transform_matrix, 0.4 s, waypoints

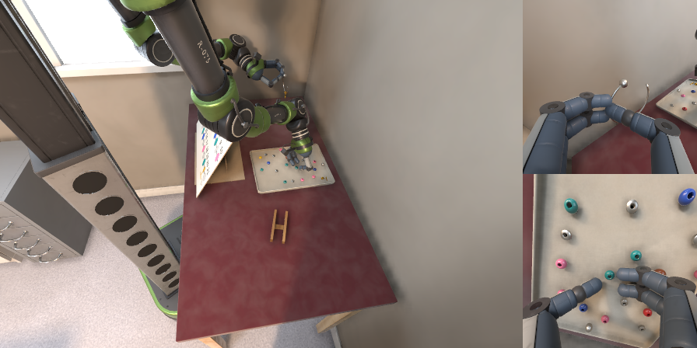R 491 -204 11, 0 -3 -100, 8 100 -3, 18, tips 0 -18 130, 12 17 131, -12 17 130. L 629 64 231, 63 -77 -14, -72 -51 -47, 0, tips 0 3 129, 12 -6 132, -12 -7 132. Base. Camera -38 -600 732, 42 49 -77, 78 -63 2
right matrix: -0.997 0.081 -0.001 0.491 0.081 0.996 -0.028 -0.204 -0.002 -0.028 -1.000 0.011; gripper: 0.018; thumb: 0.000 -0.018 0.130; index: 0.012 0.017 0.131; middle: -0.012 0.017 0.130
left matrix: -0.292 -0.721 0.628 0.629 -0.395 -0.507 -0.766 0.064 0.871 -0.472 -0.137 0.231; gripper: 0.000; thumb: 0.000 0.003 0.129; index: 0.012 -0.006 0.132; middle: -0.012 -0.007 0.132
base: 0.000 0.000 0.000

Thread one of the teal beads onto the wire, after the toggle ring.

right matrix: -0.997 0.081 0.000 0.491 0.081 0.996 -0.029 -0.205 -0.002 -0.029 -1.000 0.003; middle: -0.012 0.017 0.131
left matrix: -0.291 -0.722 0.628 0.629 -0.383 -0.513 -0.768 0.064 0.876 -0.464 -0.127 0.231; thumb: 0.000 -0.003 0.125; index: 0.012 0.000 0.128; middle: -0.012 0.000 0.128
base: 0.000 0.000 0.001
